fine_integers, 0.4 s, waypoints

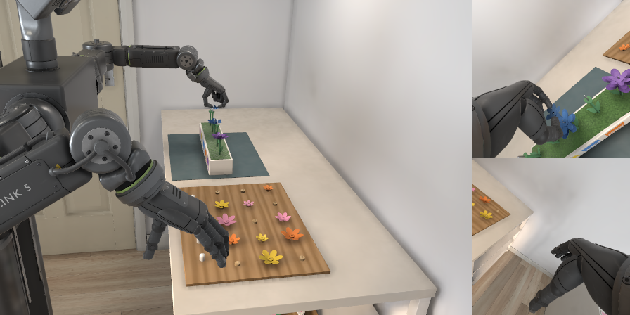R 360 -439 287, 0 0 -100, 100 0 0, 81, tips 13 -10 103, 18 89 104, 3 90 105, -11 90 102, -24 88 86. L 443 515 179, 0 0 -100, -100 -9 0, 10, tips 14 -22 91, 15 -54 93, 5 -37 56, -8 -35 50, -18 -34 45. Base. Camera 376 -924 661, 9 90 -42, 100 -8 4
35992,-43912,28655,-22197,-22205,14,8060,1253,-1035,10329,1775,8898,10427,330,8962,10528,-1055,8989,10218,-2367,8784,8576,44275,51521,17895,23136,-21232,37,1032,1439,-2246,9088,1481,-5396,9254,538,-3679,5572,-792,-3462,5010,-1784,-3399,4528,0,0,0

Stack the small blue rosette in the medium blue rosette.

36003,-43921,28650,-22198,-22208,7,8060,1252,-1034,10329,1776,8898,10428,330,8961,10529,-1056,8989,10218,-2368,8783,8577,44213,52586,17069,23210,-21133,38,0,1432,-2516,8942,1554,-4920,9071,536,-3676,5618,-796,-3472,5001,-1764,-3402,4517,2,-3,-1
